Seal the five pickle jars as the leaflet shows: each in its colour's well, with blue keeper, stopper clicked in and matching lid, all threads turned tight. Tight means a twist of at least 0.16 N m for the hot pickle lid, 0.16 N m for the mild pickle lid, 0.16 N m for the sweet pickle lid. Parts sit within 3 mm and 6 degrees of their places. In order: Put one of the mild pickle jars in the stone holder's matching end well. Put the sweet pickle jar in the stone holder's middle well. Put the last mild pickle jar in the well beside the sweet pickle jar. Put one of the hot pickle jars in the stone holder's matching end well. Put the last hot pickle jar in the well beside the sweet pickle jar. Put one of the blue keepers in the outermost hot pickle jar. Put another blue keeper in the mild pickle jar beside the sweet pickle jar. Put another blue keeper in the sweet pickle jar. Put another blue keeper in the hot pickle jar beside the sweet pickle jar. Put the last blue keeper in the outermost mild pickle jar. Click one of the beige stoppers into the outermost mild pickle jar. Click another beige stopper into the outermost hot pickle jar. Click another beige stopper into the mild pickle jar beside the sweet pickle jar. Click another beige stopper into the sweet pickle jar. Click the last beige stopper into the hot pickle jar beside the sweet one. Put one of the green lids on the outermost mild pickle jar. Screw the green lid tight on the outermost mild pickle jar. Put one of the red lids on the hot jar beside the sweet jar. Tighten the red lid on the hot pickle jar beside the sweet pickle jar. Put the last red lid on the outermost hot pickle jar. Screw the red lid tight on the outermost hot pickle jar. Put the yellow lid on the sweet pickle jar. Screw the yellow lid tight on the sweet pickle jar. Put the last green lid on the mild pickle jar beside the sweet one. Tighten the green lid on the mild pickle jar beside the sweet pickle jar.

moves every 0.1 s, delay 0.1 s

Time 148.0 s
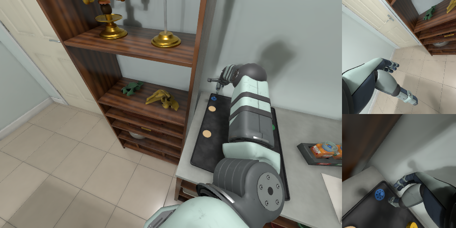C549 R579637425500600500530500595027t513520605i520559606m506560605r492533556e560558337 L405579259500600500563500422081t513510603i518411604m503411605r489410602e405527176 E461549

hold
R499498499
R500498498501500500500
hold
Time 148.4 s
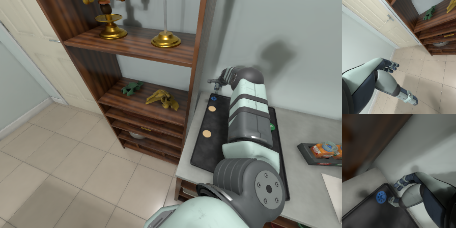C549 R578639426500600500523500597027t513520605i520559606m506560605r492533556e561561337 L405579259500600500563500422081t513510603i518411604m503411605r489410602e405527176 E461549

hold
R500508499
R501518499
R502526498
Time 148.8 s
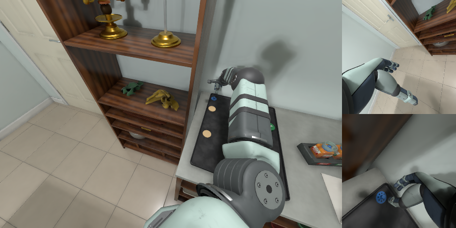C549 R578640427500600500523500597027t513520605i520559606m506560605r492533556e561562338 L405579259500600501563500422081t513510603i518411604m503411605r489410602e405527176 E461549

R501527498
R500521498
R500514498
R500507499
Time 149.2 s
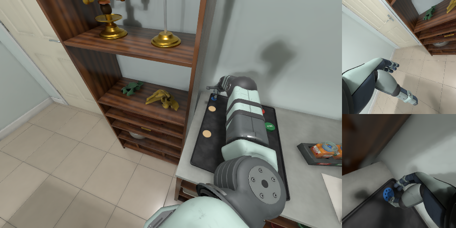C549 R578651426500600500522500597027t513520605i520559606m506560605r492533556e560570339 L405579259500600500563500422081t513510603i518411604m503411605r489410602e405527176 E461549

hold
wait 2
R500499498
Rt500504500i500496500m500498500
Rt500507500i500492500m500495500
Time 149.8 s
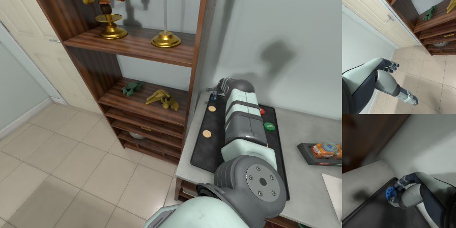C549 R578653426500600500522500597027t513520605i520559606m506560605r492533556e560573339 L405579259500600500563500422081t513510603i518411604m503411605r489410602e405527176 E461549

Rm500495500
Rt500506500i499492499m500495500
Rt500505500i499492499m500494500
Rt500505500i500493500m500495500
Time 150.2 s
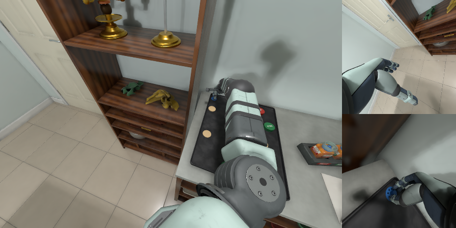C549 R578653426500600500522500597014t513526605i520551606m506555605r492533556e560573339 L405579259500600500563500422081t513510603i518411604m503411605r489410602e405527176 E461549

Rt500502500i500497500m500494500
Rt500500499i500500499m500494499
Rm500494500
Rm500494500
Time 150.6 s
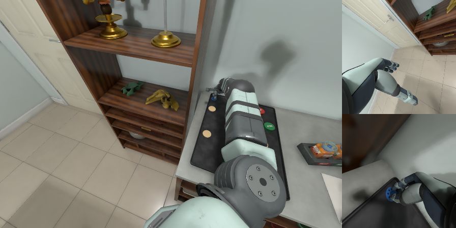C549 R578653426500600500523500597007t513528605i520547606m506548605r492533556e560573339 L405579259500600500563500422081t513510603i518411604m503411605r489410602e405527176 E461549

Rt500506498i499497499m500500499r500500499
Rt500509498i499496499m499500498r500500498
R499497498t500508499m499501499r500500497
R499492499t501506499m500499499
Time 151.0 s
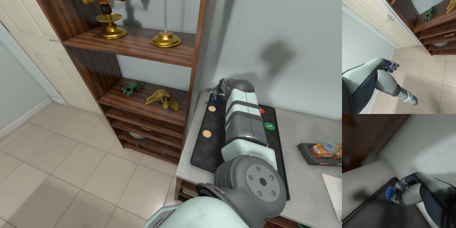C549 R578653426500600500523500597006t512528604i520547605m506546605r492533555e560573339 L405579259500600500563500422081t513510603i518411604m503411605r489410602e405527176 E461549

R500486499m500498499r500500498
R500476498r500501498
R500466498
R499455499
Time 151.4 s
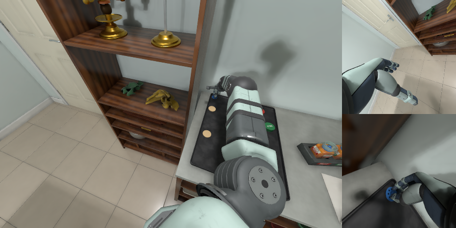C549 R578648426500600500523500597005t512529605i520548605m505547605r492534552e560568338 L405579259500600500563500422081t513510603i518411604m503411605r489410602e405527176 E461549

R499450498
R499451498
R500458498
R500469499
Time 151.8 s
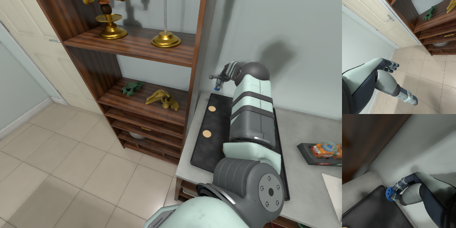C549 R578629426500600501523500597005t512529605i520548605m505547605r492534551e561555336 L405579259500600500563500422081t513510603i518411604m503411605r489410602e405527176 E461549

R499479499
R500489499
R500495499
hold
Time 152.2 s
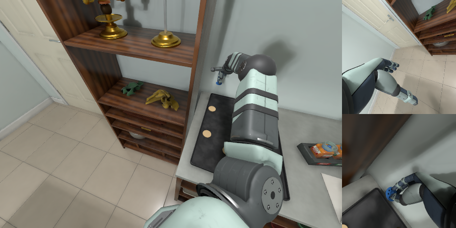C549 R578620426500600500523500597005t512529605i520548605m505547605r492534551e561550334 L405579259500600500563500422081t513510603i518411604m503411605r489410602e405527176 E461549

hold
hold
B497498499
B492494496
B485490493
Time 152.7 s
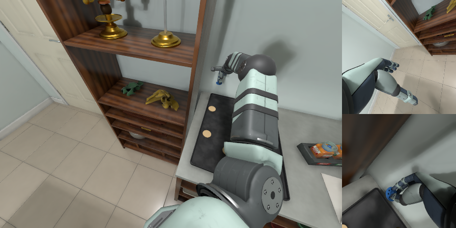C549 R578620426500600500523500597005t512529605i520548605m505547605r492534551e561550334 L405579259500600500563500422081t513510603i518411604m503411605r489410602e405527176 E461549

B478486489
B472482487
B467478484
B461475482
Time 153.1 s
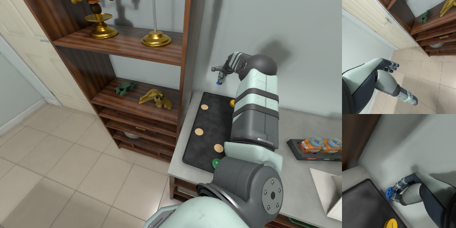C549 R579620426500600500523500597005t512529605i520548605m505547605r492534551e562549334 L405579259500600501563500422081t513510603i518411604m503411605r489410602e406527175 E461549

B456472479
B452469477
B448466474
B445464473
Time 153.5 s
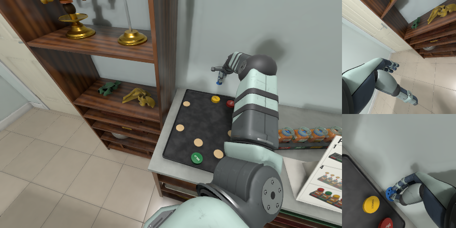C549 R579620426500600500523500597005t512529605i520548605m505547605r492534551e562549334 L405579259500600500563500422081t513510603i518411604m503411605r489410602e406527175 E461549

B440462471
B438460471
B437460470
B437459470
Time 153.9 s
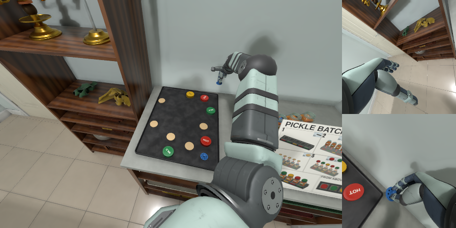C549 R579620426500600500523500597005t512529605i520548605m505547605r492534551e561549334 L405579259500600500563500422081t513510603i518411604m503411605r489410602e405527175 E461549

R499498498 B437460469
B436460469
B437461470
B440462472
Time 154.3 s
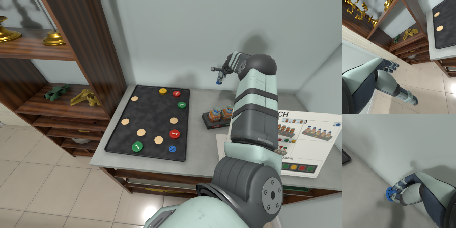C549 R578620426500600500523500597005t512529605i520548605m505547605r492534551e561549334 L405579259500600500563500422081t513510603i518411604m503411605r489410602e405527175 E461549

B443463473
B446465474
Rt501504499i499495499m500499500 B450467476
B454470477
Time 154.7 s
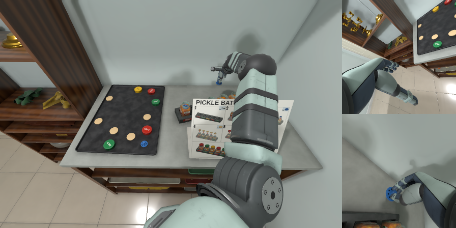C549 R578620426500600500523500597005t512529605i520548605m505547605r492534551e560549334 L404579259500600500563500422081t513510603i518411604m503411605r489410602e404528176 E461549

B458473479
B463476482
B469479485
B474483488
